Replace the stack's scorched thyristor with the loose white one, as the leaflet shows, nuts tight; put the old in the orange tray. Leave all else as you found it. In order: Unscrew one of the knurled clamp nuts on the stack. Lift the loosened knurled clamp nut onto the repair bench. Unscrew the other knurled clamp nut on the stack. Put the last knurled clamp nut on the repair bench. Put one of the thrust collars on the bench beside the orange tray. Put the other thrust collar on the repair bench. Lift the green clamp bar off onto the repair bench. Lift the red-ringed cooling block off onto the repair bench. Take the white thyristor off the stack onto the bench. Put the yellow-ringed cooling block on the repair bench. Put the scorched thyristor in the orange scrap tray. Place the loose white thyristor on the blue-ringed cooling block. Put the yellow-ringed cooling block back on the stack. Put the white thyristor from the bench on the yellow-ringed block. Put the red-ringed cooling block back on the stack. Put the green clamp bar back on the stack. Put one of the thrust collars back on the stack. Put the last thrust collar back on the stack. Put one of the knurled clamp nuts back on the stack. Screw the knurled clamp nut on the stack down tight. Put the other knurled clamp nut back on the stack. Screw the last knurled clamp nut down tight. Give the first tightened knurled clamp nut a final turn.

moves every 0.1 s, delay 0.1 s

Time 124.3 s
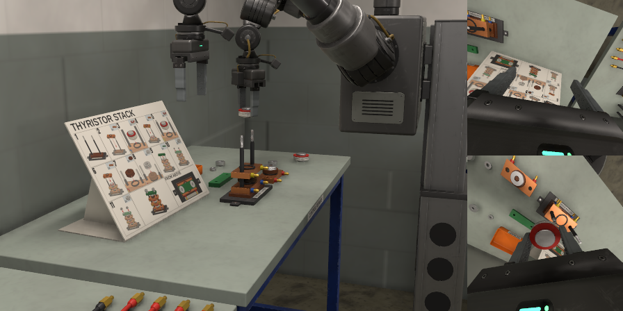C513 R509568682500600500552500415055e533478735 L475544593500600500469500405110e504461538

R505500558e529501544
R505502558e532495538
R505506558500500500500e531497534
R505511556e528504533
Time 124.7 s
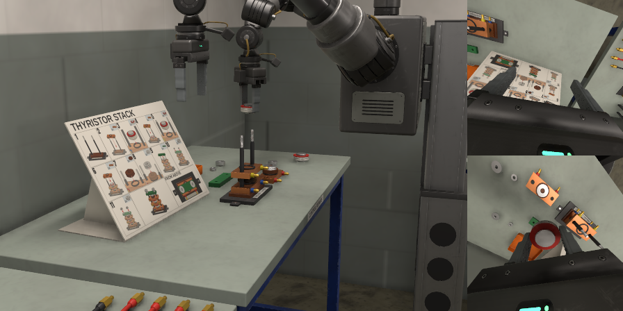C513 R510568705500600500552500415055e544479753 L475544593500600500469500405110e504461538

R504518553e524514532
R503524552e521519529
R503528550e519524528
R504529550e518527527
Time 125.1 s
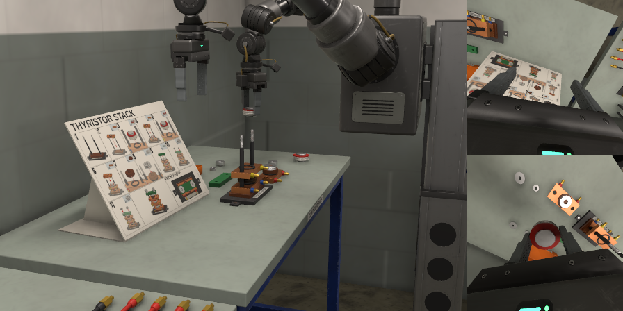C513 R512575727500600499552499415055e554483766 L475544593500600500469500405110e504461538

R505530549
R505530549
R504530548
R503531548
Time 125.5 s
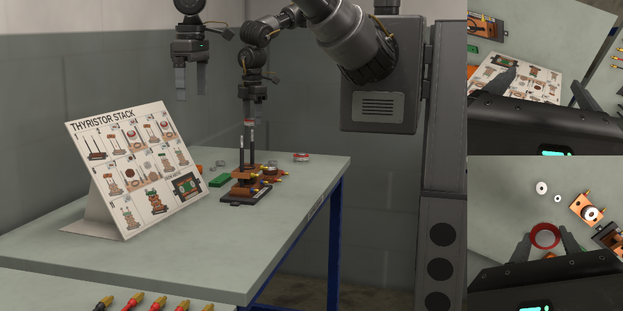C513 R513587746500600499552499415055e561493776 L475544593500600500469500405110e504461538

R503535543
R503540538
R502547525e504538509
R500549512
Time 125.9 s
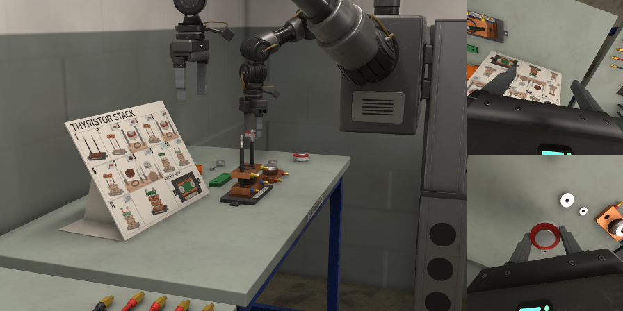C513 R515601764501600500552499415055e566503781 L475544593500600500469500405110e504461538

R500544502
R499533499
R499520498
R500512498500500501515
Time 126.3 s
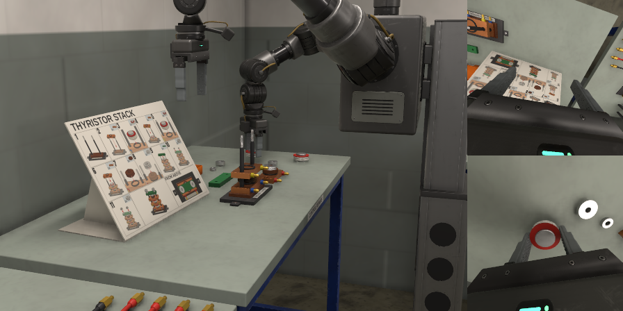C513 R515619767500600500552500415055e564516782 L475544593500600500469500405110e504461538

R500505499
R500502500500500500500
R500500500
hold
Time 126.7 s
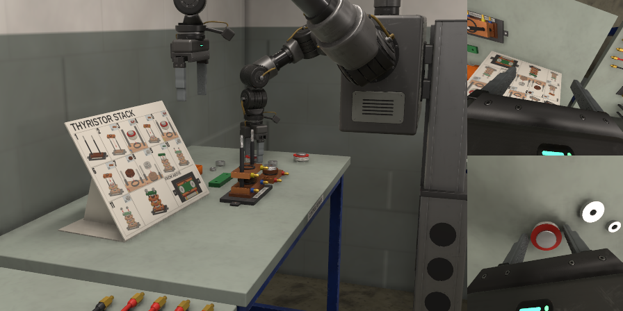C513 R515622767500600500552500415070e564518782 L475544593500600500469500405110e504461538

hold
hold
R500490499
R500479499
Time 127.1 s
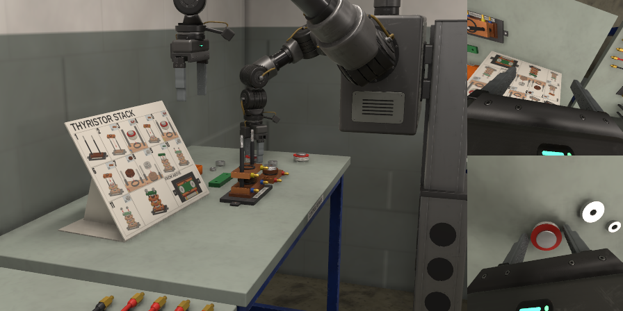C513 R515622767500600500552500415070e564518782 L475544593500600500469500405110e504461539

R499462498
R500452495500499500500e507470501
R499448484500497500500
R498452471500494500500
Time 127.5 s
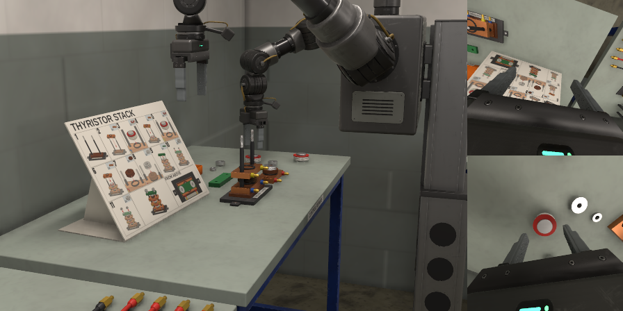C513 R514607766499600500553500415070e566511782 L475544593500600500469500405110e504461539

R497460458499492501500
R496465450499490501500
R496469447499490501500e483478485
R496470447499490500500e480477482
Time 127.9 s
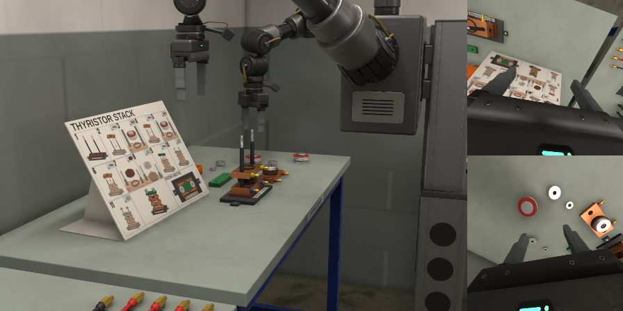C513 R513591749498600499562501422070e564501780 L475544593500600500469500405110e504461539

R496470447498490501500e480477480
R496469446498490501500
R496470446498490501500
R496472447498490500500
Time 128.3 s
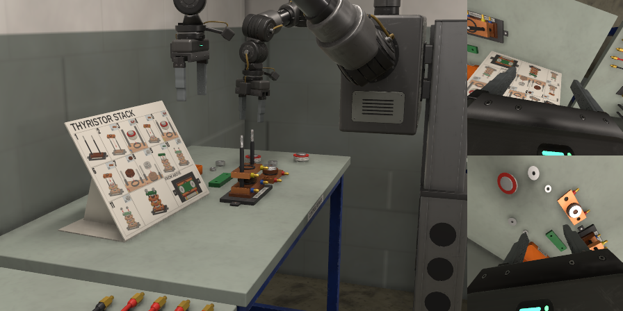C513 R512579728496600497572501431070e556492772 L475544593500600500469500405110e504461539

R496476444498489500500
R496481443498489501500e475482466
R496487440498489501500
R496493439498489501500
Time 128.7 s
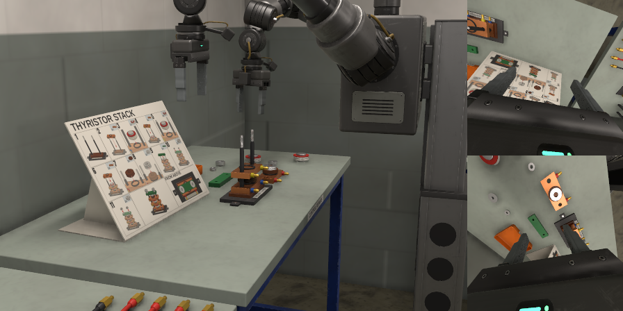C513 R510570706496600495581500442070e547485761 L475544593500600500469500405110e504461539

R496497438498488501500
R495500439498488501500
R495500439498488501500e474497454
R496501441498489501500e477498455
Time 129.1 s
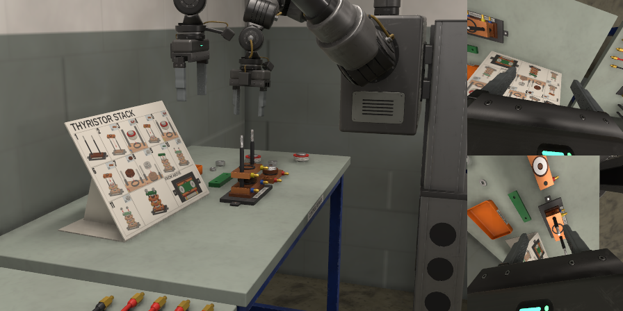C513 R509569682496600492590500456070e535482744 L475544593500600500469500405110e504461539

R497507450498491501500e480504461
R498518463498493501500e482513471
R499535481
R499550494
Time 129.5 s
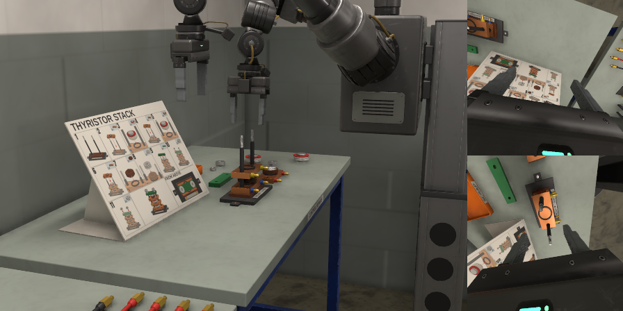C513 R508573664496599490594500466070e527484728 L475544592500600500469500405110e504461539

R500558500
R500557501
R501547500e491534496
R501537500
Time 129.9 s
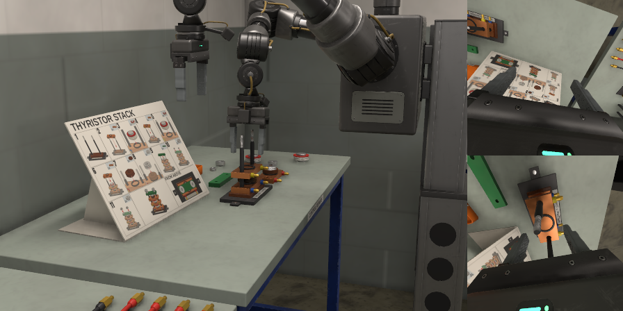C513 R507595663496599489594500467070e521500726 L475544593500600500469500405110e504461539

R500526500
R500520501
R500511500
hold
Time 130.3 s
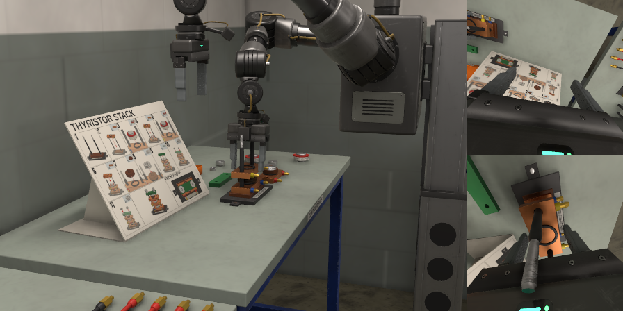C513 R507606663496599489594500466070e519508725 L475544593500600500469500405110e504461538

R500500500
hold
hold
hold
R500500500500500500460
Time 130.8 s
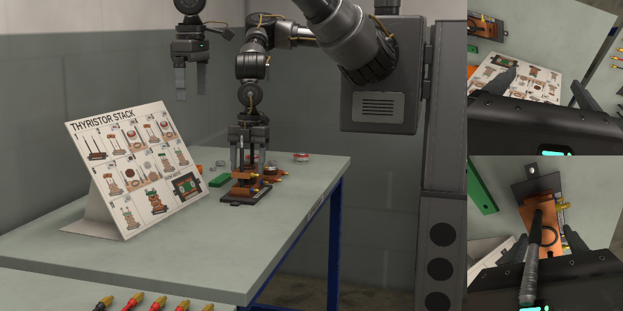C513 R507606663496599489594500467070e519510725 L475544593500600500469500405110e504461538

R500500500500500500460
R500500500500499500460
R501500501500499500460
R500500501500500500490
R500500501500500500490
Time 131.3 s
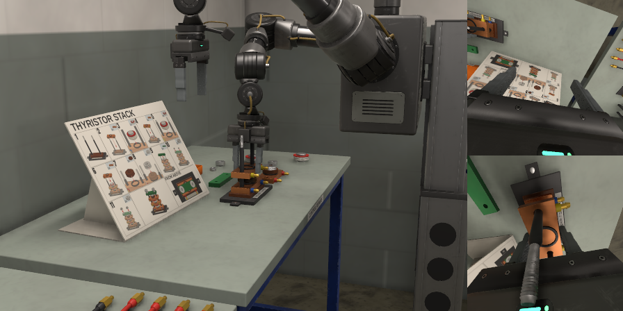C513 R507606663496599489595500467054e519510725 L475544592500600500469500405110e504461538

R500500501500500500490
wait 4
R500493501
R500485501
R500469500
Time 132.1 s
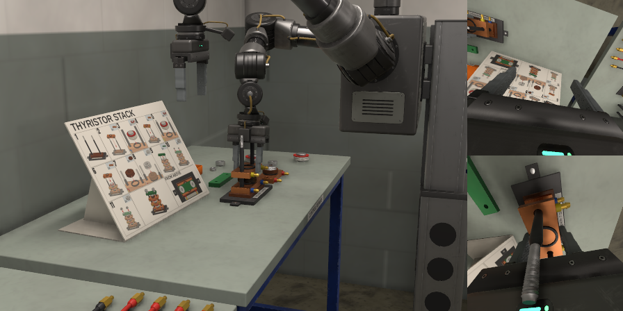C513 R507605663496599489594500467054e519509725 L475544592500600500469500405110e504461538

R500456500500500500500
R500445500e511455503
R500440500
R500438501
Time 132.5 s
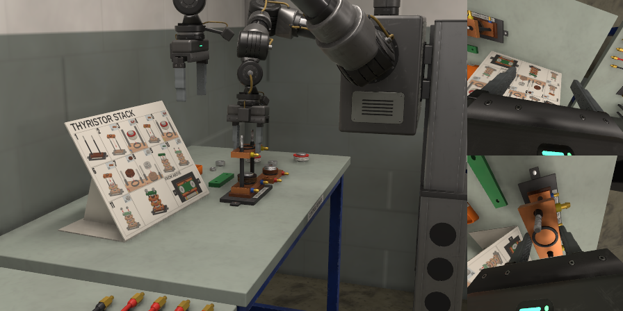C513 R507589663496599489594500467054e521499726 L475544592500600500469500405110e504461539

R500441504
R499456516
R498473529
R497487545
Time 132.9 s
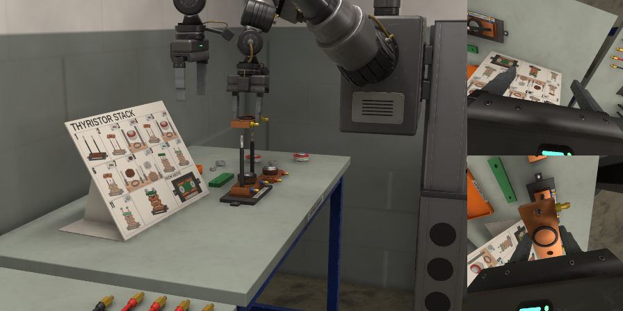C513 R507570667496599489594500467054e528484729 L475544592500600500469500405110e504461539

R496494555e523498543
R496497560e526500545
R496497560e527501542
R497498558e527503538
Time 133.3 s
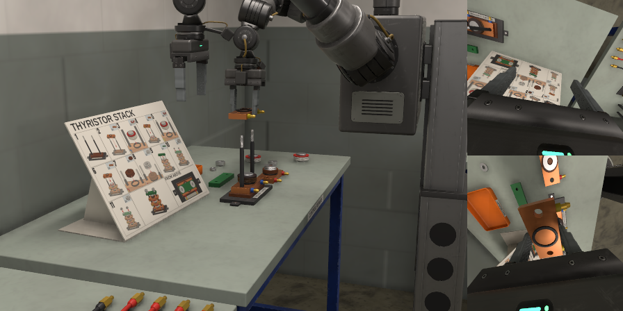C513 R505568689496599489594500467054e536483746 L475544593500600500469500405110e504461538

R496502558e527505536
R496510556e524511532
R496520553e520515528
R497531548
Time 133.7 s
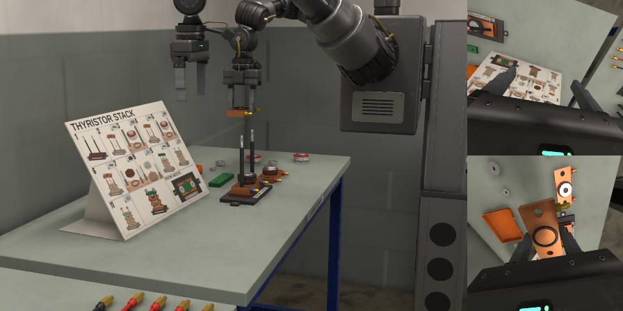C513 R504571711496599489594500467054e546485760 L475544593500600500469500405110e504461538

R497538542
R498543537
R498544534
R498547530
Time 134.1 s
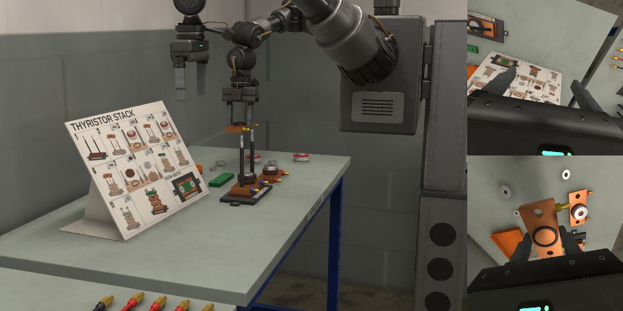C513 R502588728497599489594500467054e551496769 L475544593500600500469500405110e504461538

R499549526e500531507
R499552516e496532503
R499551507e493531499
R500545501e492528496
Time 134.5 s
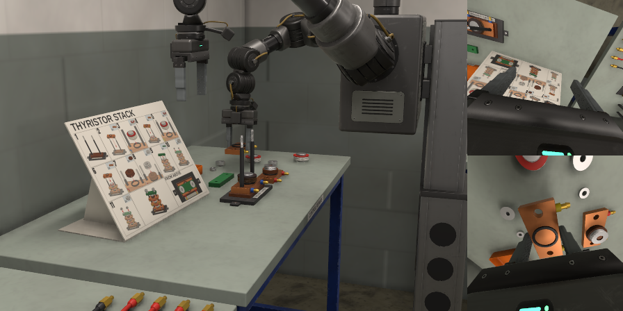C513 R502608737497599489594500467054e551509772 L475544593500600500469500405110e504461538

R500534499e494522496
R500519498e496514497 Le501500500
R500512498500500500516e496508499
R500504498
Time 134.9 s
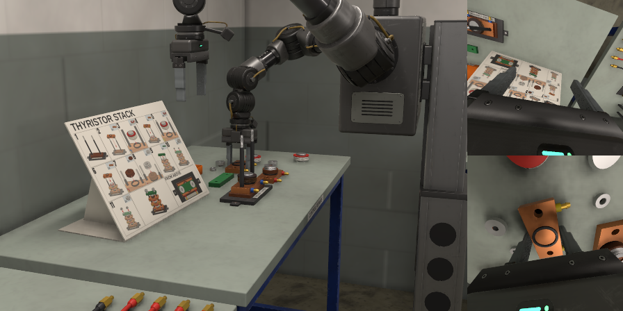C513 R501622737497599489594500467054e549518771 L475544593500600500469500405110e504461538

hold
hold
hold
hold
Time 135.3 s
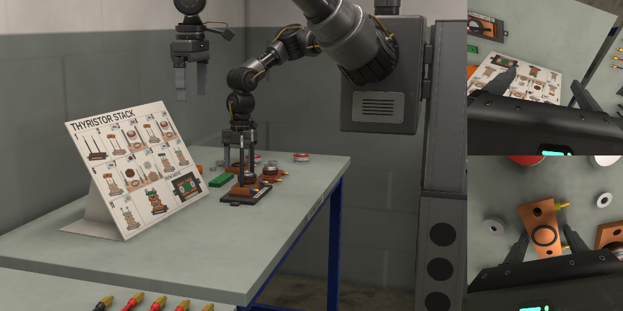C513 R501622737497599489594500467070e548519771 L475544592500600500469500405110e504461539

hold
R501500500
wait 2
R500491500
R500480500
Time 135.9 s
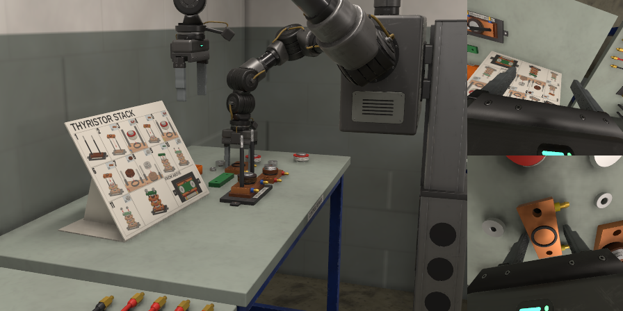C513 R502622737497599489594500467070e548519771 L475544593500600500469500405110e504461539

R500464499
R501452498500501500500
R501445491501503500500e506464500
R501444484501505500500e503463496
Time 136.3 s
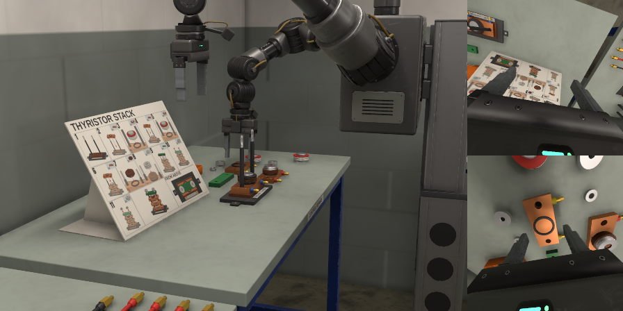C513 R502610737496599489594500467070e550512772 L475544593500600500469500405110e504461539

R502447474501506499500e498466491
R502449468501508499500e495467487
R503452465501509499500
R502453463501510499500
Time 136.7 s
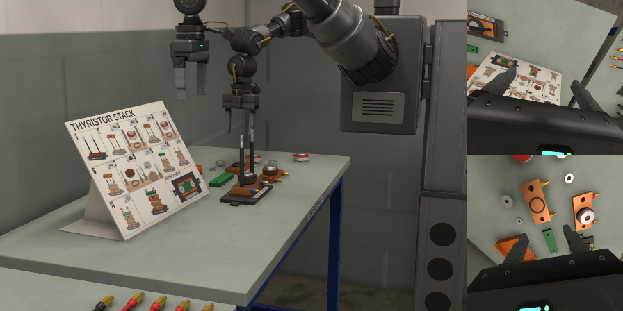C513 R502589728495599491591500459070e551498770 L475544593500600500469500405110e504461539

R503458458502511498500
R503466453502512498500
R504477447502513498500e477479464
R504487444502514498500e475483461
